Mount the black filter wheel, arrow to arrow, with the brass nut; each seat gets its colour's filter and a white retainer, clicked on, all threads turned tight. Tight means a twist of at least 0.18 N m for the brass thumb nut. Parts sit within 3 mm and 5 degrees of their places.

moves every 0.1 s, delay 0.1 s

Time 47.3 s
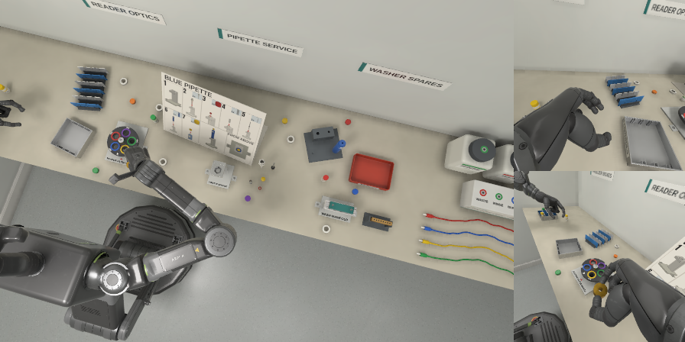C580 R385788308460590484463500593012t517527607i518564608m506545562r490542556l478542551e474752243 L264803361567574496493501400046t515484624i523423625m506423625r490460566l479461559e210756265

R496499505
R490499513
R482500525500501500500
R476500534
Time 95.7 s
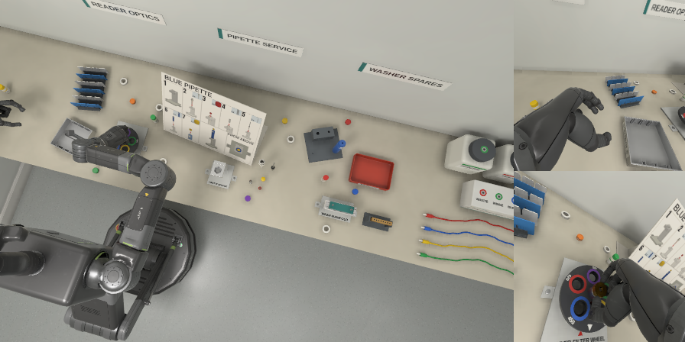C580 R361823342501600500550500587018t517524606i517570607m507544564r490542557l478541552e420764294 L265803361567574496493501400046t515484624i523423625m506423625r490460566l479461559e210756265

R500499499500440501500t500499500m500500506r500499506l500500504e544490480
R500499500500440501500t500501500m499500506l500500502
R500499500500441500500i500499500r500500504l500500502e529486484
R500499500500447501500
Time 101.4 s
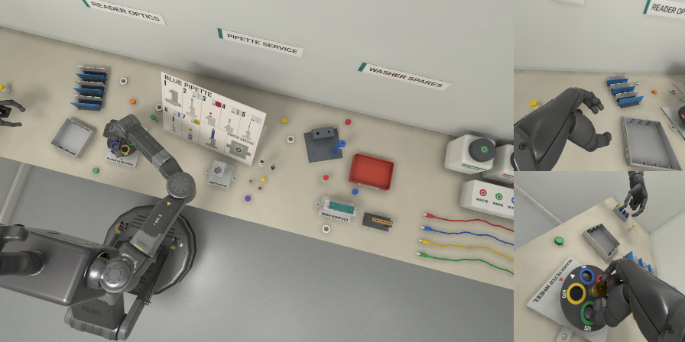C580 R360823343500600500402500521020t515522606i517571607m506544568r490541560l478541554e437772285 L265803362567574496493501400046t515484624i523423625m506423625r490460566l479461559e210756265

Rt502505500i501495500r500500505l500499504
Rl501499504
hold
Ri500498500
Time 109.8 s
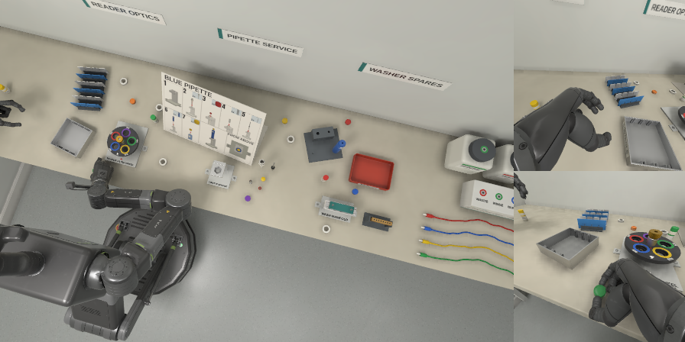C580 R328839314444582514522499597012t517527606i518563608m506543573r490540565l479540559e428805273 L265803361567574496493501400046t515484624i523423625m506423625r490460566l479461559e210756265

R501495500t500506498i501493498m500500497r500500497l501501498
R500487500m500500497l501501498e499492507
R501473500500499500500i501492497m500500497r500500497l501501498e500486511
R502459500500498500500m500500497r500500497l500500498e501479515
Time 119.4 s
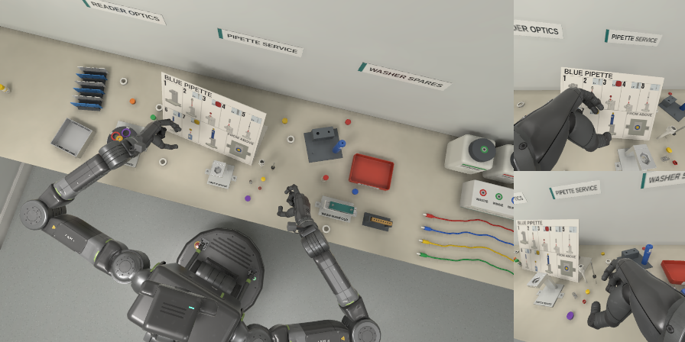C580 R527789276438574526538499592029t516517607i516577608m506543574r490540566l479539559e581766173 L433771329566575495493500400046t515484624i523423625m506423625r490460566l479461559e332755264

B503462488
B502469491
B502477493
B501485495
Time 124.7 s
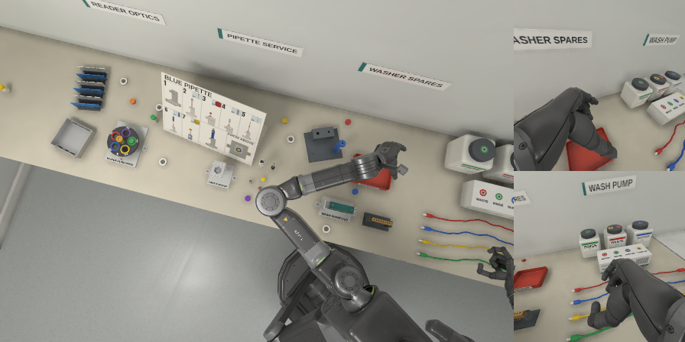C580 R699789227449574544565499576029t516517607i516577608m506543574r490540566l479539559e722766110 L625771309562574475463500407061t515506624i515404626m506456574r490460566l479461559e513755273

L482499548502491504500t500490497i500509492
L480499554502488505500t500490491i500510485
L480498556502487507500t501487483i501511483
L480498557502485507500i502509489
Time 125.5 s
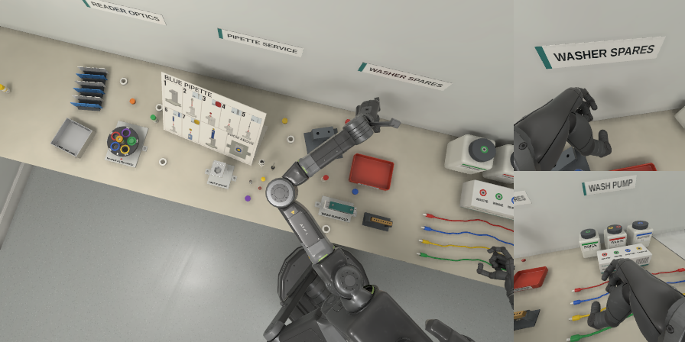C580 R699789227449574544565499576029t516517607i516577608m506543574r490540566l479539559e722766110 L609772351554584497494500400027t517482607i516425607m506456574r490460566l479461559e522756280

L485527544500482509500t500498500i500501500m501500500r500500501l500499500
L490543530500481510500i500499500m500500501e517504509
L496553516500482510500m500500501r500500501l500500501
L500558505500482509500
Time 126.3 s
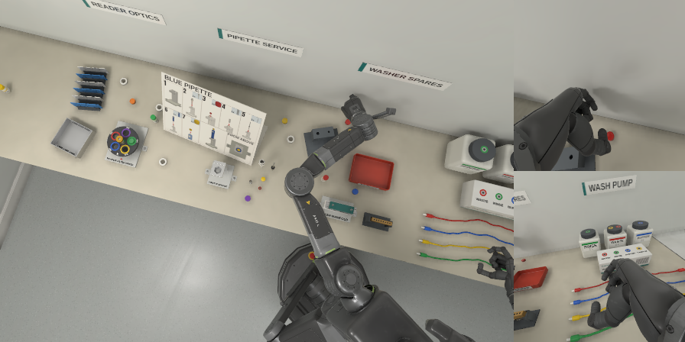C580 R699789227449574544565500576029t516517607i516577608m506543574r490540566l479539559e722766110 L603809368530594513539501408024t516480607i516426607m506456575r490460566l478461560e536762287

L502550498498490505500e520513505
L500542499498492504500
L500532499499494503500
L500523498
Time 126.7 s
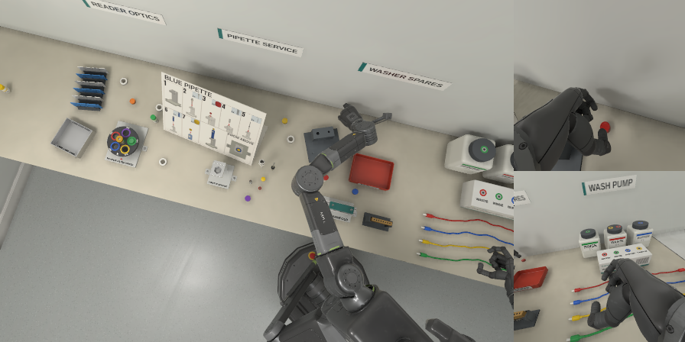C580 R699789227449574544565500576029t516517607i516577608m506543574r490540566l479539559e722766110 L603829368522597514551501414024t516480607i516426607m506456575r490460566l478461560e545769290

L500514498
hold
hold
L500498499
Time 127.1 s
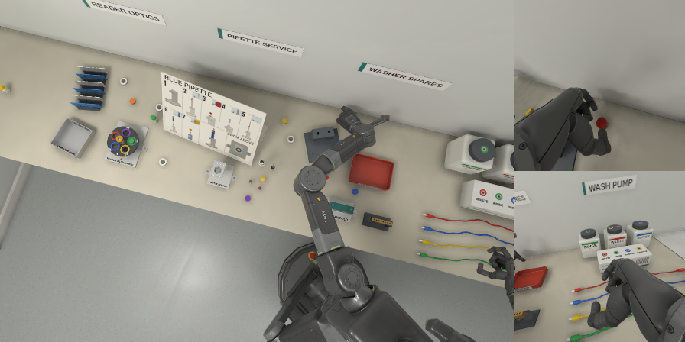C580 R699789227449574544565500576029t516517607i516577608m506543574r490540566l479539559e722766110 L603833368521597514552501415024t516480607i516426607m506456575r490460566l478461560e546770290

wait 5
L500497499
hold
hold
hold
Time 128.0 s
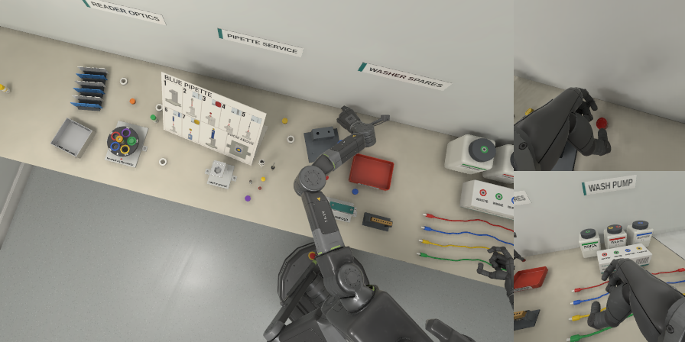C580 R699789227449574544564500576029t516517607i516577608m506543574r490540566l479539559e722766110 L603833368521597514552501415024t516480607i516426607m506456575r490460566l478461560e546770290

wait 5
L499504498t500496500i500503501
L498509498t501495500i501505501
L498513499
L499511500t501497500i501505500
L500509499501500500500i500505500
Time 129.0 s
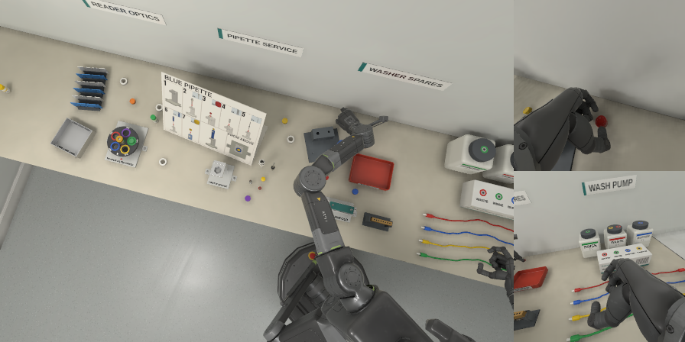C580 R699789227449574544565500576029t516517607i516577608m506543574r490540566l479539559e722766110 L603837368521597514552501415018t517476607i517430608m506456575r490460566l478461560e547772290

L500505498t500498500i500505500
Lt500498500i500505500
Lt500497500i501505500
Li500501500
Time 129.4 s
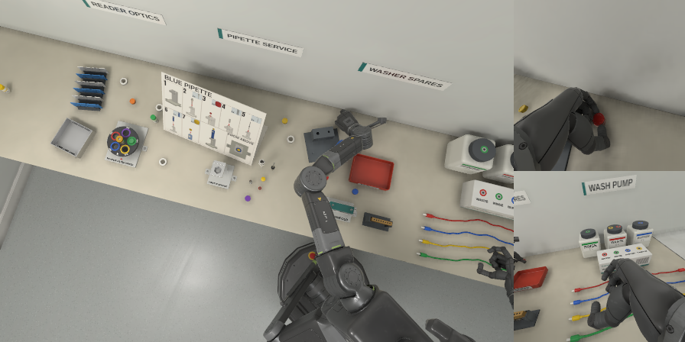C580 R699789227449574544565500576029t516517607i516577608m506543574r490540566l479539559e722766110 L603839368521597515552502415013t517474607i517435608m506456575r490460566l478461560e547773289

Lt500499499i501502499m500500499r500500499l501500499
Lt500497498i501504497m500500497r500500497l501500497
Lt500495497i501507496
Lm500500497r500500497
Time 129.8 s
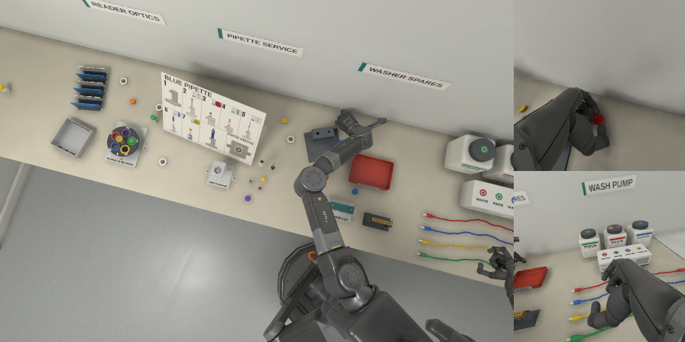C580 R699789227449574544565500576029t516517607i516577608m506543574r490540566l479539559e722766110 L603839368521597515552502415011t517472606i518436608m506456573r490460565l479461558e547773289

L499493499t501494498i501507497m500500497r500500497l501499497
L499485499m500500497
L500470499t500495498m500500497r500500497
L500455499m500500497r500500497l500500498
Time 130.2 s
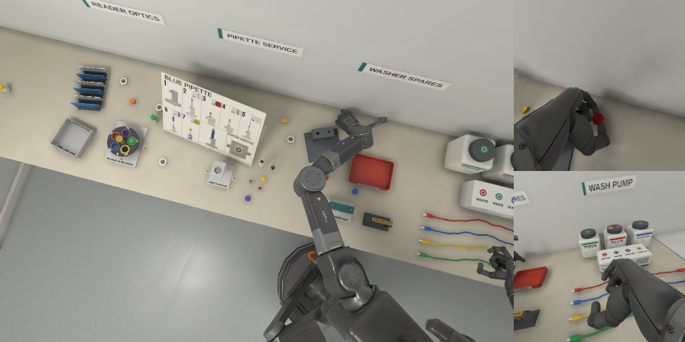C580 R699789227449574544564500576029t516517607i516577608m506543574r490540566l479539559e722766110 L603836368521597515552502415011t518472607i518436608m506456569r490460561l479460555e546772289

L500444499e492480501
L500439498m500500497r500499497l500500498
L503439494
L506440489m500500497l500499498
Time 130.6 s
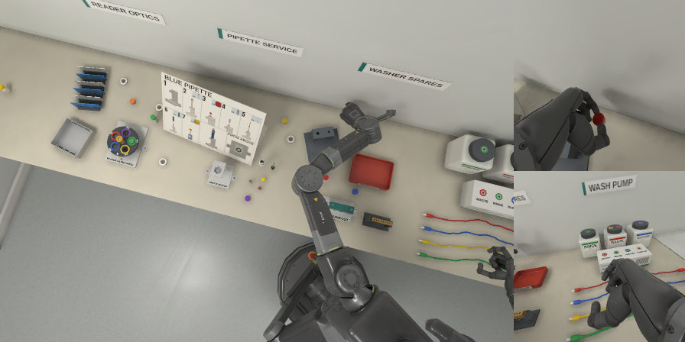C580 R699789227449574544564500576029t516517607i516577608m506543574r490540566l479539559e722766110 L603816368521597515552502415011t518472607i518436608m506456566r490460558l479460553e543765290

L510444481
L515450471m500499498r500499499
L520459461
L524470454e506492502
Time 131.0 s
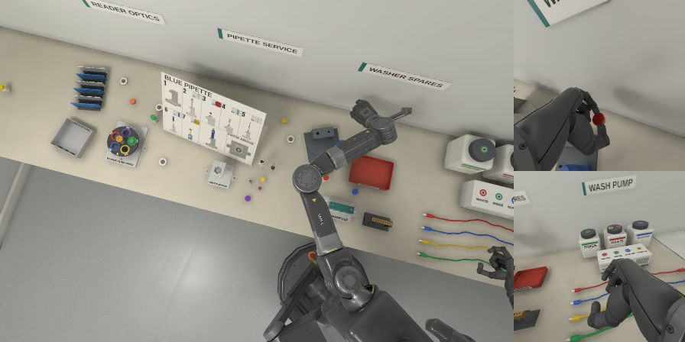C580 R699789227449574544564500576029t516517607i516577608m506543574r490540566l479539559e722766110 L608793358521596515552502415011t518472607i518436608m506455563r490458557l478459551e543760290

L527481450r499499499l500499500e507493502
L529490447499501500500
L529496448499506500500
L527499451499513500500
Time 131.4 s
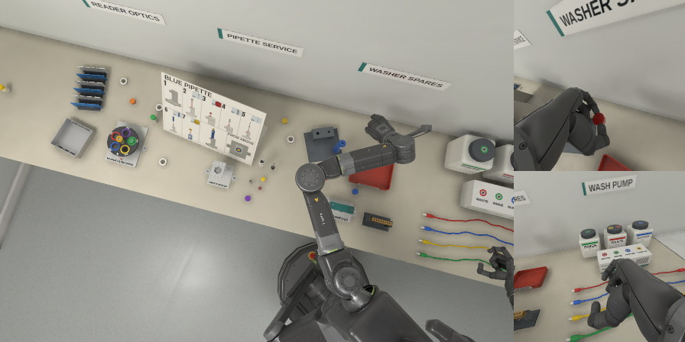C580 R699789227449574544564500576029t516517607i516577608m506543574r490540566l479539559e722766110 L618788341521597515551502414011t518472607i518436608m506455563r490458556l478458551e545758291

L523500456499518500500
L520500461499520500500
L518499465500521499500
L517499467500521499500
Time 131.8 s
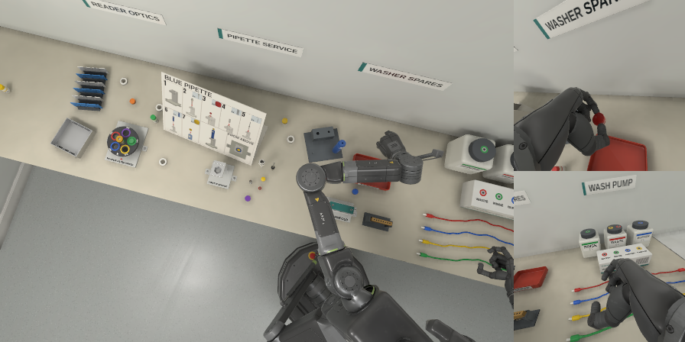C580 R699789227449574544564500576029t516517607i516577608m506543574r490540566l479539559e722766110 L627788325524597509530502405011t518472607i518436608m506455563r490458556l478458551e546759291

L516499469499521500500e495497499
L516499470499521500500
L515498472499521500500
L515498472500521499500
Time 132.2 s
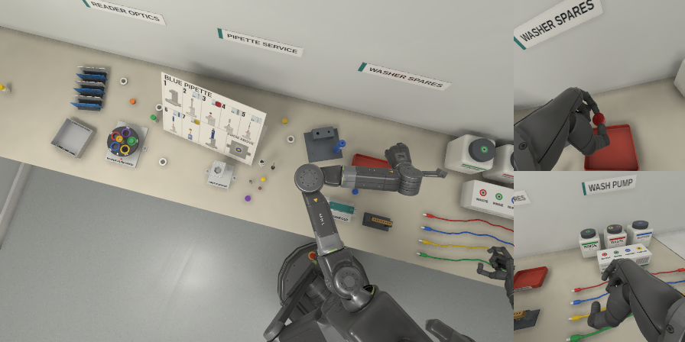C580 R699789227449574544564500576029t516517607i516577608m506543574r490540566l479539559e722766110 L634789313526597502502501400011t518472607i518436608m506455563r490458556l478458551e544758290

L515499472500521500500
L515499471500521500500
L516499471499521500500
L516499471499521500500
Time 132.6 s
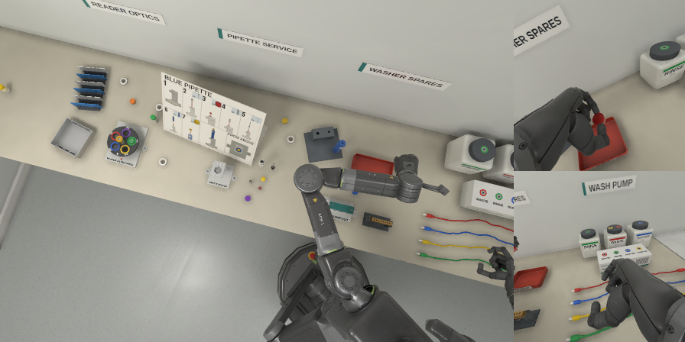C580 R699789227449574544564500576029t516517607i516577608m506543574r490540566l479539559e722766110 L640788302525597494474501403011t518472607i518436608m506455563r490458556l478458551e544759290

L517499470499521500500
L517499468500521500500
L518499467500520499500e511497502
L518499467500519499500e511499503
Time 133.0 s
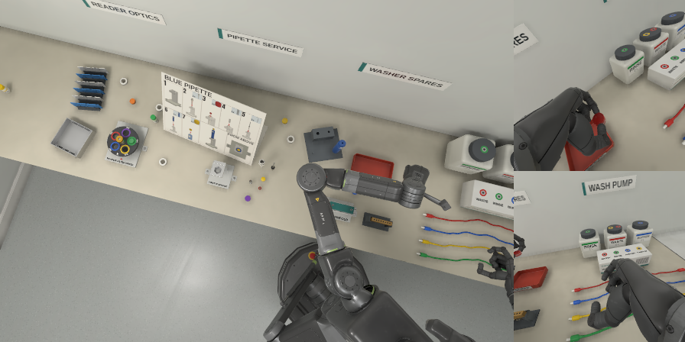C580 R699789227449574544565500576029t516517607i516577608m506543574r490540566l479539559e722766110 L647788290522597487448500414011t518472607i518436608m506455563r490458556l478458551e547759291

L517498469500517500500e516498503
L515499470500514500500
L513498475499509500500
L509499481
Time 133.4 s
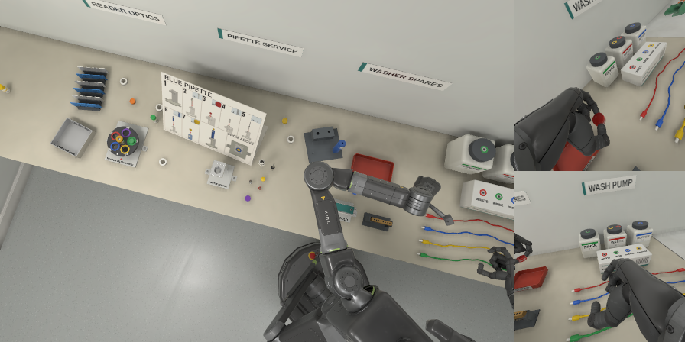C580 R700789227449574544565500576029t516517607i516577608m506543574r490540566l479539559e722766110 L654788278519597483431501427011t518472607i518436608m506455563r490458556l478458551e552759292

L506499488
hold
hold
hold
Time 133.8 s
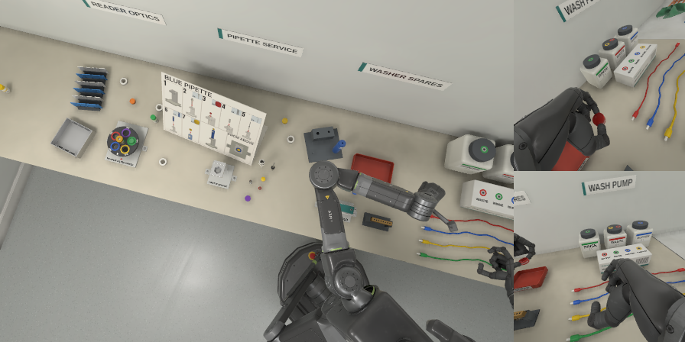C580 R700789227449574544564500576029t516517607i516577608m506543574r490540566l479539559e722766110 L656788274519596481430500429011t518472607i518436608m506455563r490458556l478458551e557759293

hold
hold
L499500500
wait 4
B497505505
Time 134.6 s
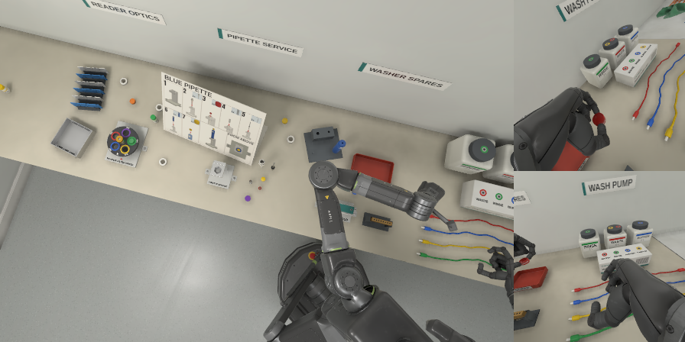C580 R699789227449574544565500576029t516517607i516577608m506543574r490540566l479539559e722766110 L656789275519596481430500429011t518472607i518436608m506455563r490458556l478458551e556759293

B493513513
B487522522
L494499502 B481531531
B475539540
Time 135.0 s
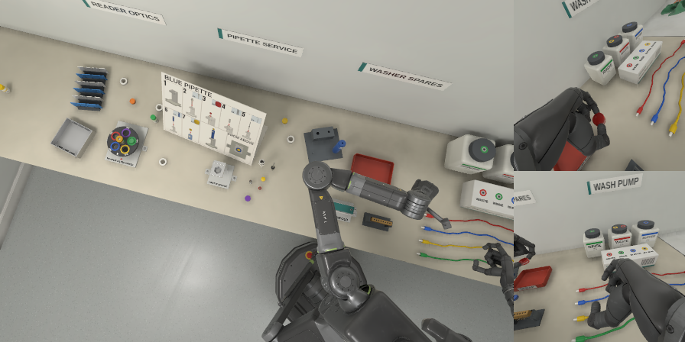C580 R694789231447574542562500578029t516517607i516577608m506543574r490540566l479539559e719766115 L648789278519597482432500426011t518472607i518436608m506455563r490458556l478458551e547759293

B471546547
B468551552
B465554556
B462557560
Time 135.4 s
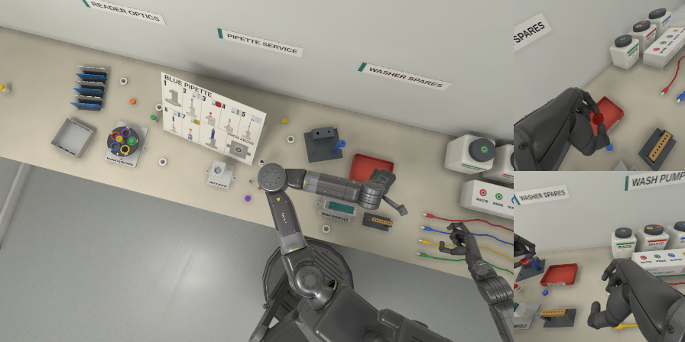C580 R662789248442574535551499586029t516517607i516577608m506543574r490540566l479539559e703766136 L611789289521596485442500418011t518472607i518436608m506455563r490458556l478458551e510759290

B461559562
B461560562
B463557560
B464555558
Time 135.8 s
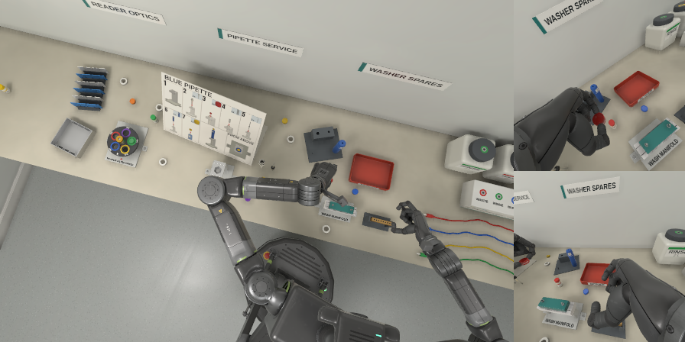C580 R612789266437574523533500594029t516517607i516577608m506543574r490540566l479539559e672766167 L554789295524596489460500408011t518472607i518436608m506455563r490458556l478458551e449759275

B468550552
B472545546
B476538539
B481530531
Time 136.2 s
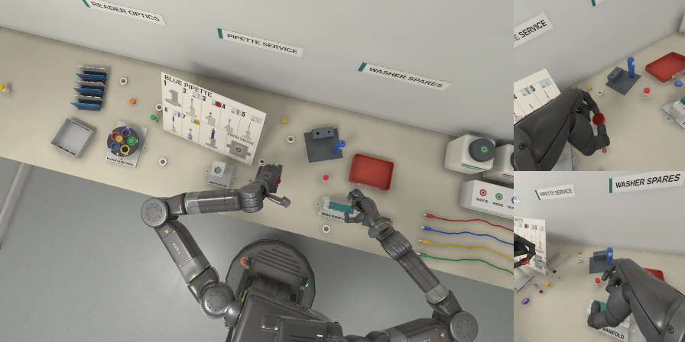C580 R573789272434574513519500598029t516517607i516577608m506543574r490540566l479539559e649766182 L512789293526596493474500404011t518472607i518436608m506455563r490458556l478458551e414759259

B486522523
B492513513
B498506506
B503507507
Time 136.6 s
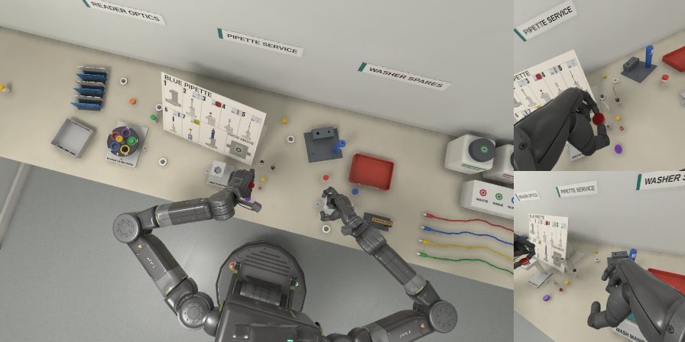C580 R558788273434574509513499599029t516517607i516577608m506543574r490540566l479539559e641766186 L496789290526596494479500402011t518472607i518436608m506455563r490458556l478458551e403759252

B507516516
L497500502500500500500 B511527527
B514538536
B517547544
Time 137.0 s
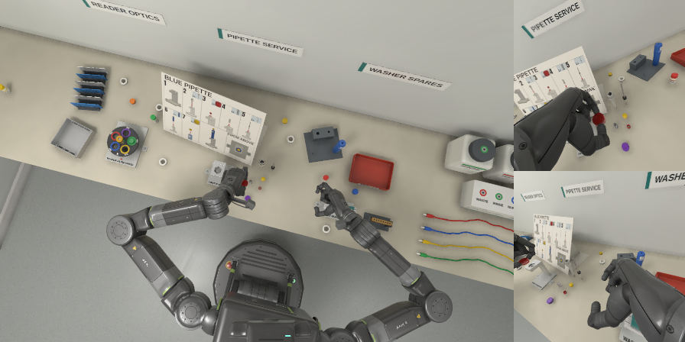C580 R551789278433574507509499600029t516517607i516577608m506543574r490540566l479539559e635766196 L487788293525597496483500401011t518472607i518436608m506455563r490458556l478458551e394759251

L498500500 B519554551
B520559557
B521563561
B522566564
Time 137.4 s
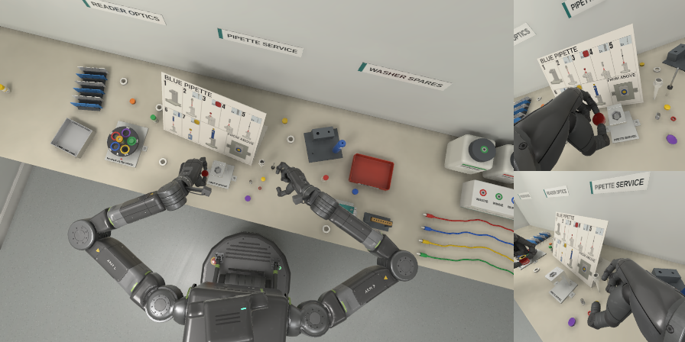C580 R514789296433574497495500600029t516517607i516577608m506543574r490540566l479539559e610766226 L449789302526597499498500400011t518472607i518436608m506455563r490458556l478458551e364759246

B522567565
B522565563
B522563561
B520557556
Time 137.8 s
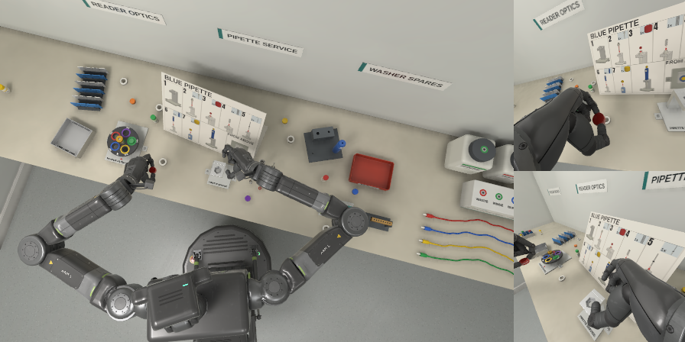C580 R465789311435574484476500597029t516517607i516577608m506543574r490540566l479539559e573766260 L400789304526597504516500401011t518472607i518436608m506455563r490458556l478458551e327759234

B518552551
B516545544
B513537535
B510527526
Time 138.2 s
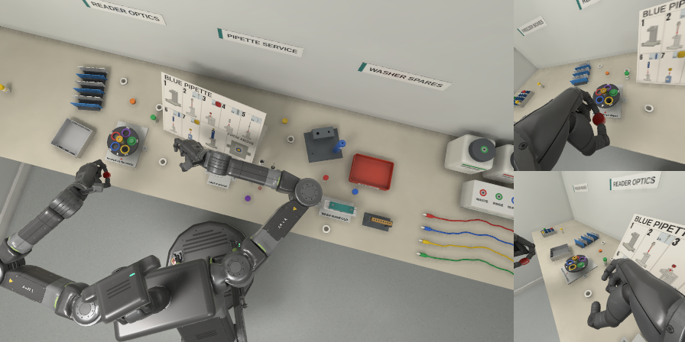C580 R424789315438574475462500593029t516517607i516577608m506543574r490540566l479539559e539766281 L361789299525596508531500405011t518472607i518436608m506455563r490458556l478458551e299759219

B506516516
hold
hold
hold
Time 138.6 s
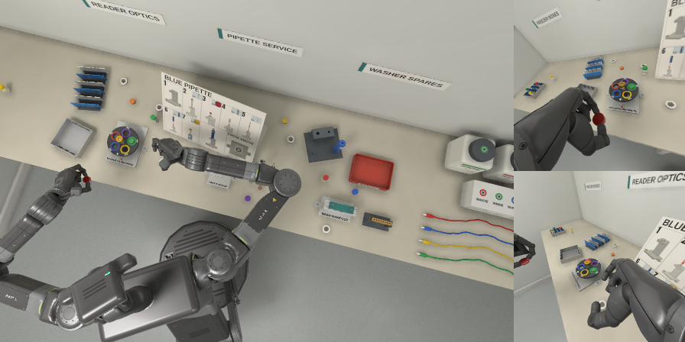C580 R409789315439574471457500590029t516517607i516577608m506543574r490540566l479539559e526766287 L347789295525596509536500407011t518472607i518436608m506455563r490458556l478458551e290759213

hold
L497500499500500500500
hold
hold
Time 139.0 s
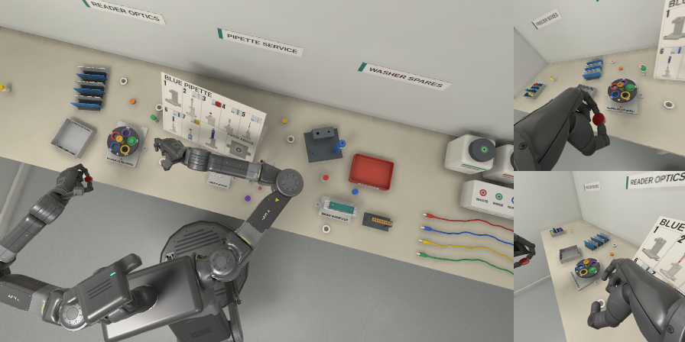C580 R411789315439574472457500590029t516517607i516577608m506543574r490540566l479539559e526766287 L349789296524597509536500407011t518472607i518436608m506455563r490458556l478458551e291759213

hold
L501499500
L501499507
L502499517500501500500
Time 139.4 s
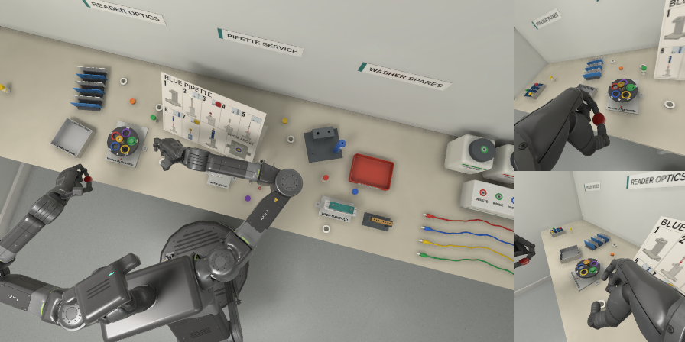C580 R410789315439574472457500590029t516517607i516577608m506543574r490540566l479539559e526766287 L348789296524597509536500407011t518472607i518436608m506455563r490458556l478458551e290759213

L504499532500504500500
L505499544500508500500
L505499553500512500500
L505500556501516500500
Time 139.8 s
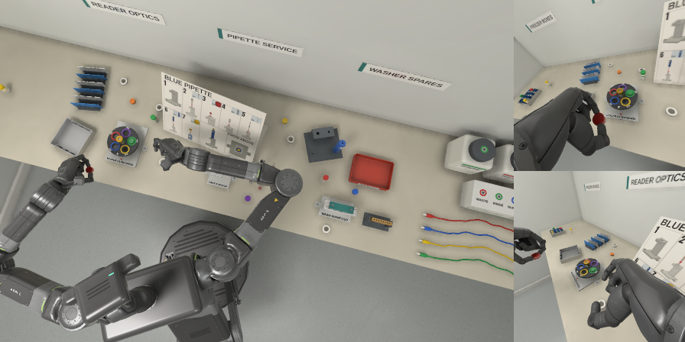C580 R410789315439574472457500590029t516517607i516577608m506543574r490540566l479539559e526766287 L349789307525597508531500405011t518472607i518436608m506455563r490458556l478458551e293760221

L506503556501518500500e521502536
L506506555502519500500
L505513554502520500500
L505522550502520500500
